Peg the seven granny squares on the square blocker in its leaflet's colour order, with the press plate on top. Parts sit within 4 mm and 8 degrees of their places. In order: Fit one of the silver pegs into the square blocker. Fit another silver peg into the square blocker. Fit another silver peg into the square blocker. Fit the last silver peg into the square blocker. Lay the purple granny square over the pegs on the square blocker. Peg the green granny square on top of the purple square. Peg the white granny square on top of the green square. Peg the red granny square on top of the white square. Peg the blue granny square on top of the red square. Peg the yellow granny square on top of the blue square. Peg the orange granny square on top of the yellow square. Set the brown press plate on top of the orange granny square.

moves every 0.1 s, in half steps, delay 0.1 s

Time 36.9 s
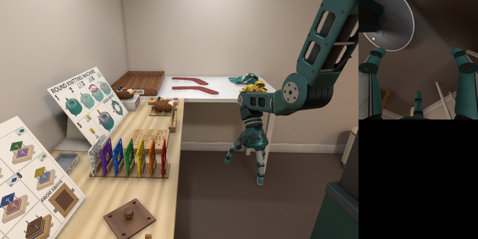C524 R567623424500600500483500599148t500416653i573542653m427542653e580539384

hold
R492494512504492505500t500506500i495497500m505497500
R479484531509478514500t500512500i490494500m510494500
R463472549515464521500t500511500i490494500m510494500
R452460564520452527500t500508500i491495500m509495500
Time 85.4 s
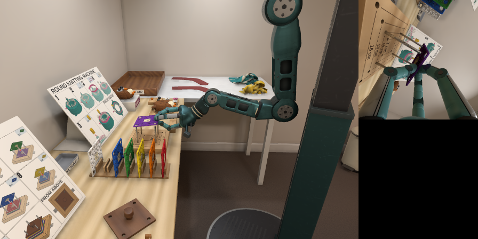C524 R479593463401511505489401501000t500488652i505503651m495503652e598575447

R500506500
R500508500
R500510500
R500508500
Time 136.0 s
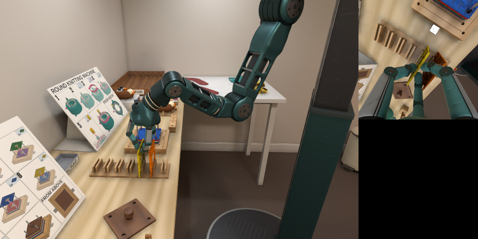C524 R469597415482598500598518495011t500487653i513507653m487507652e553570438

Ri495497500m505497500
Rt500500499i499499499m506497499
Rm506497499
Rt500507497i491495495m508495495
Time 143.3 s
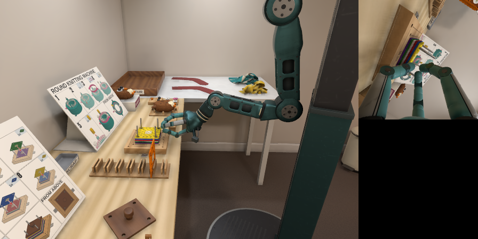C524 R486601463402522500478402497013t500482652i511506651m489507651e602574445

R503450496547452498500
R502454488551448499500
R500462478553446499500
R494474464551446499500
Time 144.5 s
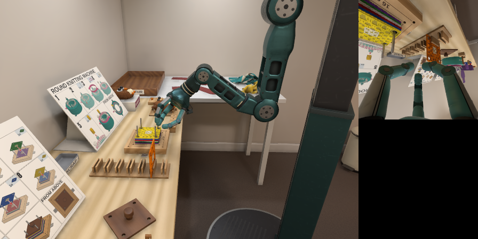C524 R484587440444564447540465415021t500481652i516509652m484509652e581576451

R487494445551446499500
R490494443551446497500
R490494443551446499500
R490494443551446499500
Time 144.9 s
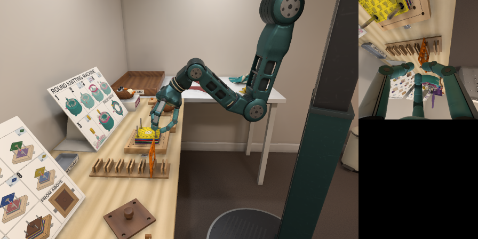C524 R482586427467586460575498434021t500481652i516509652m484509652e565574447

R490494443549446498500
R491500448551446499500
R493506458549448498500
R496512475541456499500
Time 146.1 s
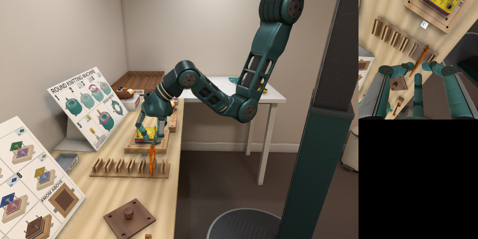C524 R480590415483598501598517496021t500481652i516509652m484509652e558572438

R500532500t500502500i499499500m502499500
R502528500t500504500i497498500m504498500
R502518500t500504501m504498500
Rt500504501i497498501m504497500
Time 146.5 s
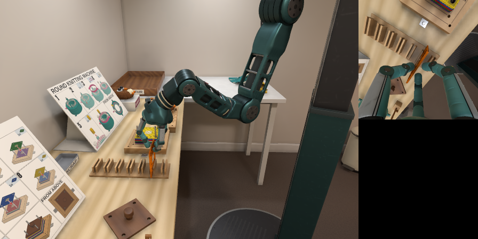C524 R480596415483598501598517496016t500483652i514508652m486508652e560573439

R500502500t500504500i497498500m504497500
Rt500506500i496498500m504497500
R500500500498500500500t500501500i495497500m502499500
Rm500500499
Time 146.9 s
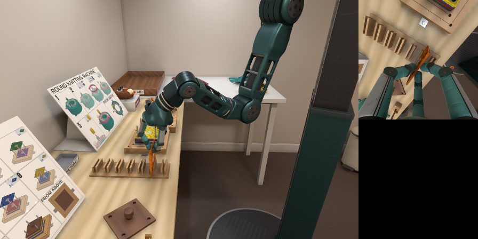C524 R480597415482598501598518496009t500487653i512507653m489506653e560573439

Ri494497499m500500499
Ri494496499
Rt500514493i484491490m516491491
R500498500t500527484i471483475m530483477
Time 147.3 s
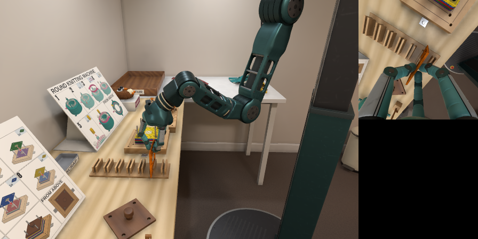C524 R480597415483598500598517495006t500486653i508504654m490506652e560573440

R500484500t500535475i463479460m536479465
R498464500
R498436500i465480462
R498412500
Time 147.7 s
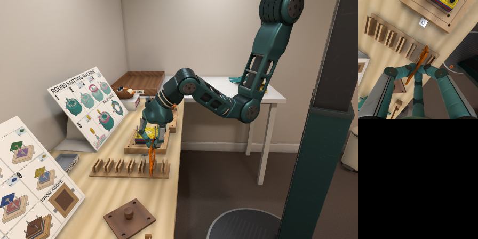C524 R480593415483599500598517495000t500487653i505503652m495503650e559572439

R498398500t500533476i465480463
R499398504498504500500
R499424516484518501500
R499452530465534502500
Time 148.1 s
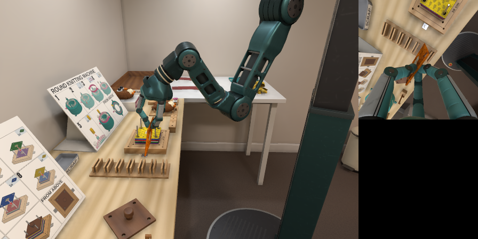C524 R480573415482598499598518494000t500488652i505503651m495503650e548567434

R501476541453544502500
R501488543449548501500
R503496543449550501500
R501500541449550501500
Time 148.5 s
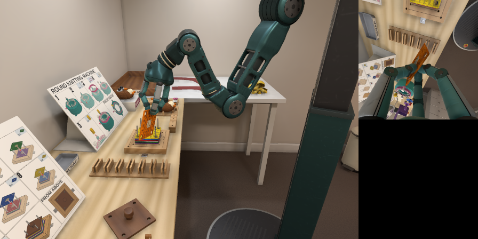C524 R480566422477594475591512461000t500488652i505503651m495503650e546568440

R501504541449550501500
R503506541449550501500
R503512541449550501500
R503516541449550501500
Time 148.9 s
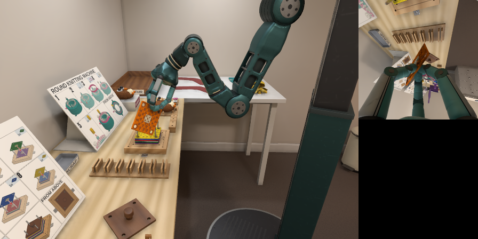C524 R480567431459577450566488426000t500488652i505503651m495503650e558573450

R501520539449550503500
R502522537449550503500
R504526537449550503500
R503530539449550503500
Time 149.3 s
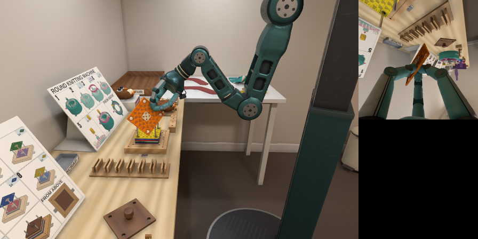C524 R479570439438555444537457417000t500488652i505503651m495503650e573576452

R501532539449550501500
R502532537449550501500
R502534537449550503500
R502534537449550503500
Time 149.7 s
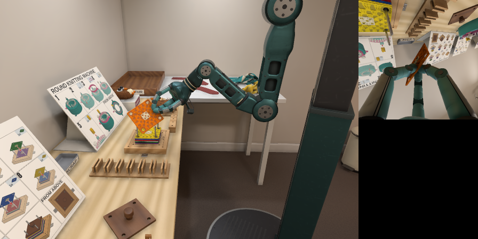C524 R479577448417533454509428431000t500488652i505503651m495503650e587576449

R502530535449550501500
R502530535447552501500
R500526535449550503500
R500522535449548503500
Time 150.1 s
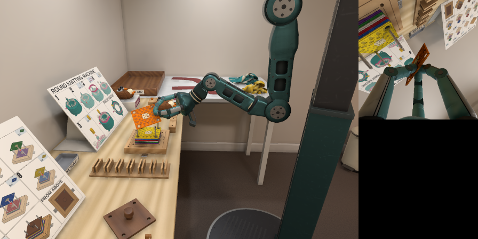C524 R479583456404518479491407465000t500488652i505503651m495503650e595575447

R500522533453544502500
R501526527462538499500
R500526514478522500500
R499524504492508501500
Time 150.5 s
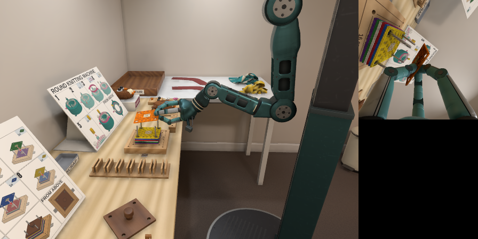C524 R479588463401514504486401499000t500488652i505503651m495503650e597575447

R500516502
R500508500
hold
hold
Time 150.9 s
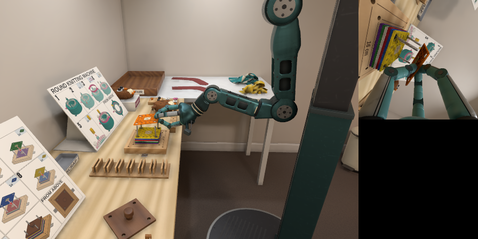C524 R479591464401513505487401501000t500488652i505503651m495503650e598575447

hold
R500504500502500502500
R502510498503500505500
R502514498
R500512500
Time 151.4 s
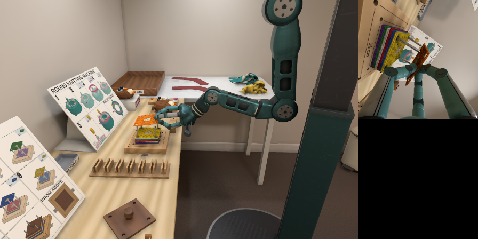C524 R479593463401511505489401499000t500488652i505503651m495503650e599575447

R498508500
R496506499
R496508499
R498510500
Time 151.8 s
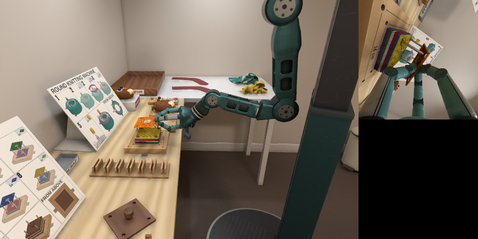C524 R479594463401511505489401499000t500488652i505503651m495503650e599575447

R500508500
R500506500
hold
hold
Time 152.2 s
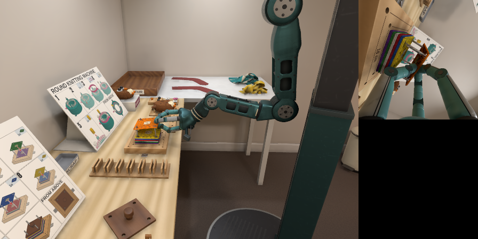C524 R479596463401511505489401499000t500488652i505503651m495503650e599575447

hold
R500508500499502494500
R500516500498502487500t500526483i472484474m527485476
R498518500498500486500t500509496i489494493m510494494
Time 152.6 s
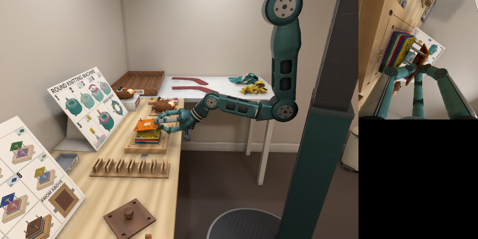C524 R479598463401516506484401500000t500488652i505503651m495503650e598575448

R498518502498500486500t500499500i501500500m499500500
R500512502500500490500t500499500
Rt500499499i501501499m499501499
Rt500499499i501501499m499501499
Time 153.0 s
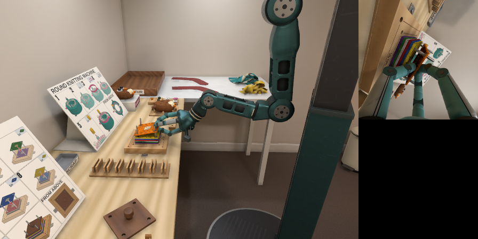C524 R479601463403523506477403500005t500485653i507504652m493504650e595575448

Rm499501500
hold
hold
R513502498
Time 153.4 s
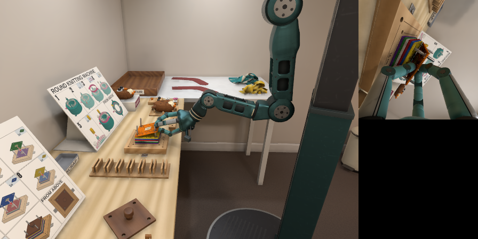C524 R479601463403523506477403500007t500484652i508505651m492505650e595575448

R527502499
R533500498
R531498499502498500500t500498500i503502500m497502500
R520488500512486502500t500495500i508505501m493504501
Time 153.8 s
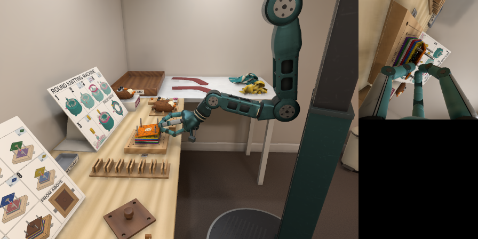C524 R484601463403523505477403500007t500484652i508505651m492505650e600575447

R510474502522472502500t500497500i508505501m492505502
R504462501532458502500t500498500
R503456494542448503500t500498500i504502500m495503501
R501458480546444502500t500493500i508504500m492505500
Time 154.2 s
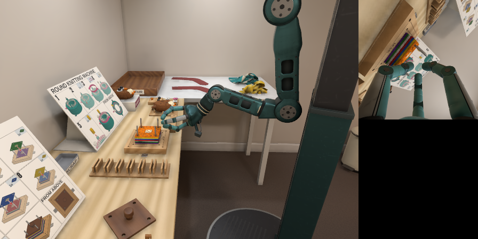C524 R486594462404523482483406471023t500479652i517510652m483510652e600574444

R496464463546444502500t500491500i509505500m491505500
R488476441544444502500
R483486422544444502500
R479490409544444504500
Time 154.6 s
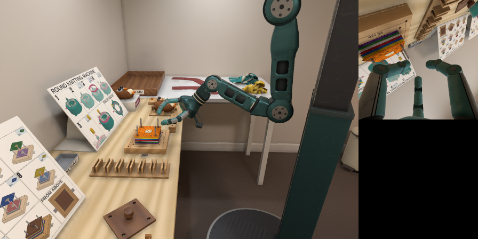C524 R485588449418533453503421438041t500471652i525514652m475514652e593576447

R477494402544444504500
R477494400544444502500
R477494399544444502500
R475494398544444502500
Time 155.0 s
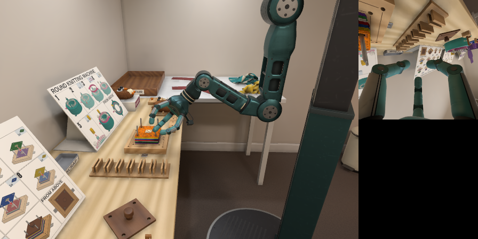C524 R480587427441551437535446423042t500470652i526515652m474515652e581576450

R477494399544444502500
R478492397544442504500
R478492397544442504500
R476492396544444502500
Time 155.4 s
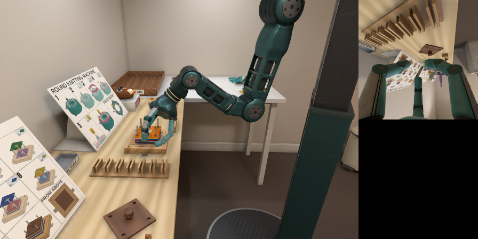C524 R477587408464569437563469429042t500470652i526515652m474515652e567575447

R476494396544444502500
R478494395544444502500
R478494395544444504500
R480492395544444504500
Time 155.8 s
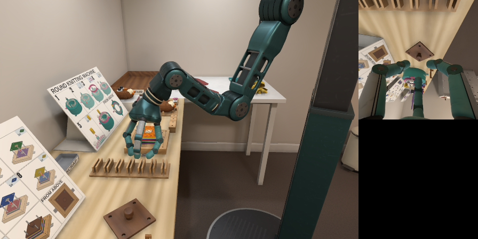C524 R472586383489589456591492459042t500470652i526515652m474515652e545565429

R480496397544444504500
R481516409542448503500
R487542427538452503500
R493572458530460503500
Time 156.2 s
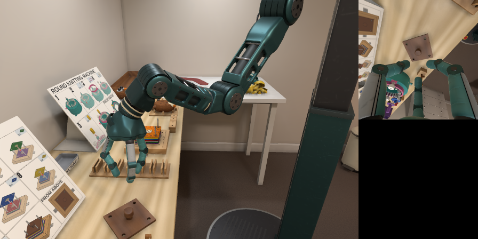C524 R468588366499598482600500492042t500470652i526515652m474515652e537554415

R496592487522470502500
R500588502516480503500
R499570504512484502500
R500540502
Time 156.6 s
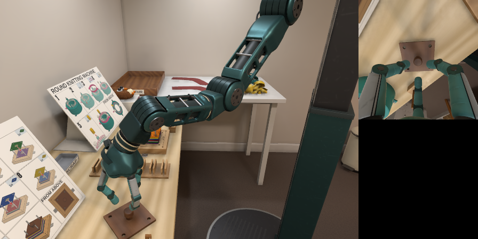C524 R468607362501600500599500516042t500470652i526515652m474515652e535548409

hold
hold
R500500502500500502500
hold
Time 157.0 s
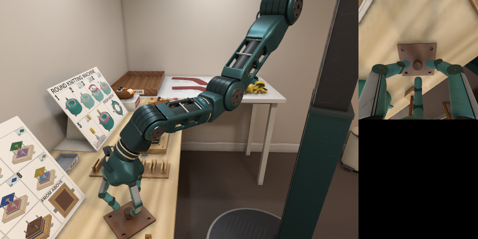C524 R468609362500600500599500516042t500470652i526515652m474515652e535548409

hold
R500516498t500502500i498499500m502499500
R503532496t500504499i495497499m505497499
R503534496t500515495i482489492m518489492
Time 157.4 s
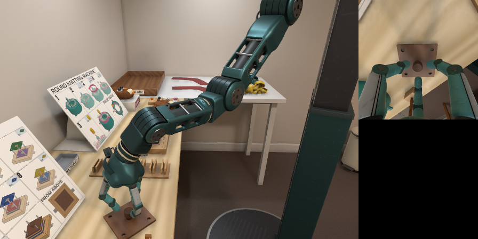C524 R468612362500600500599500517038t500472652i524514652m476514652e535548408

R500526498t500503501i498499501m502499501
R500514500498500500500t500501502i500500502m500500502
Rt500504498i494497498m505497498
Rt500521490i475485485m525486485
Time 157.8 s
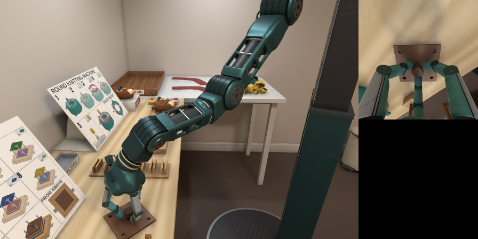C524 R468616362500600499599500517024t500479652i517510651m483510651e534547408

Rt500531481i464479471m536479471
R500498500i465480471
Ri466480472
hold
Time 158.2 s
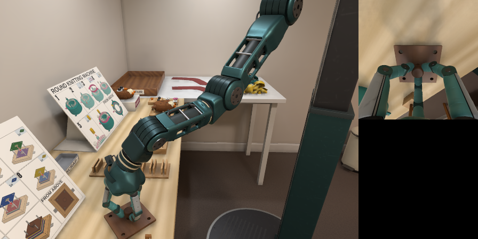C524 R468616362500600499599500517018t500481650i515508650m485508649e534547408

hold
R500486500
R500468500
R500436500
R500408502
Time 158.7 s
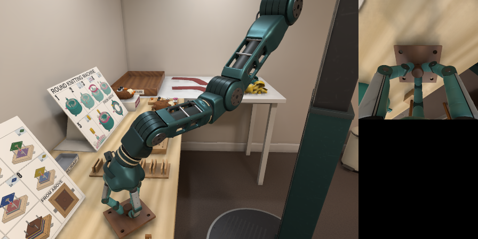C524 R468609362500600499599500517018t500481650i515508650m485508649e535548409

R500396514500504498500
R501402531502508498500
R499430561502512498500
R499458589500518498500
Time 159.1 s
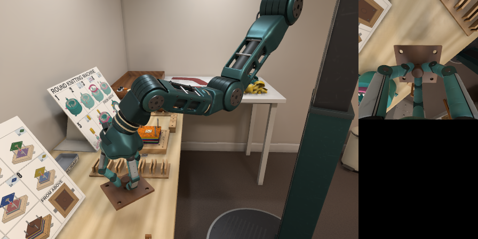C524 R468589368500600500599500511018t500481650i515508650m485508649e535550411

R499482608500522498500
R499494611500524500500
R499500611502524500500
R499502609502524498500
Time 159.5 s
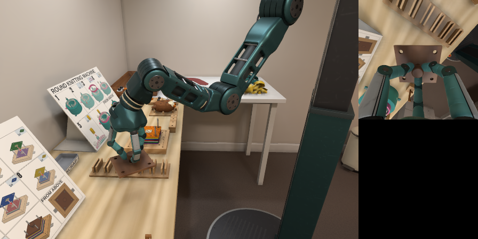C524 R468587392499600499600501495018t500481650i515508650m485508649e537557422

R499502608502524498500
R499500608502524498500
R499500608500522500500
R499500609500522500500
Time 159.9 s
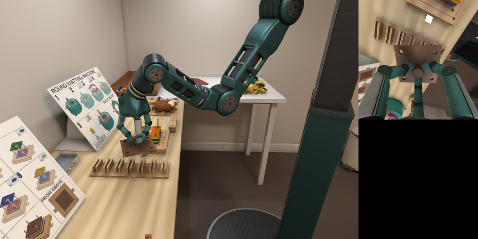C524 R468587415500600499597500477018t500481650i515508650m485508649e538562433

R499500609502524498500
R499500608503524496500
R499500608501522494500
R497498607501522494500
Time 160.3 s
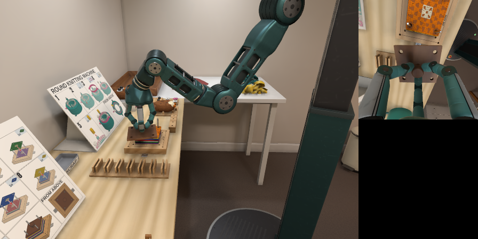C524 R468587435501600499593499463018t500481650i515508650m485508649e539563440

R497498607501524492500
R498500603501524492500
R500502583503518492500
R500502559503512494500
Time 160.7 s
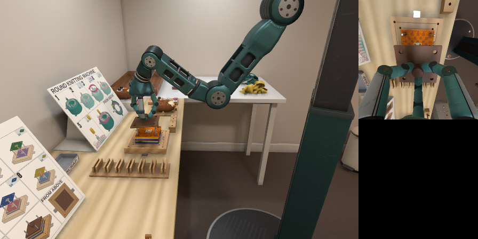C524 R467587458507600499585494447018t500481650i515508650m485508649e536562449

R501502531
R500502510500502500500
R500502500
hold
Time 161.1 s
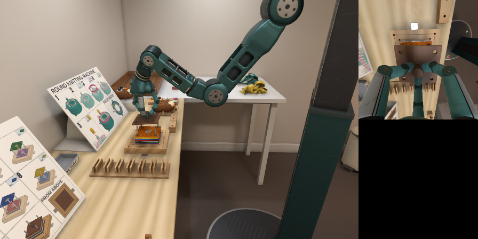C524 R467588464508600499582492444018t500481650i515508650m485508649e535561452

hold
R502506498504496501500
R502512498504492503500
R502514498
R500512500
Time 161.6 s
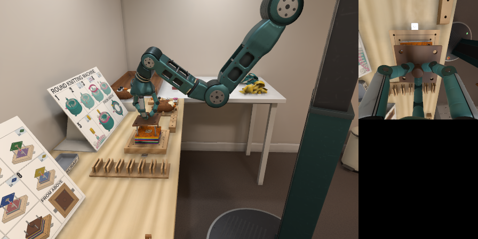C524 R468589463507600501584494447018t500481650i515508650m485508649e536563452

R498508500
R498506500
R498508500502500502500i467480472m533480473
R500510500501500504500
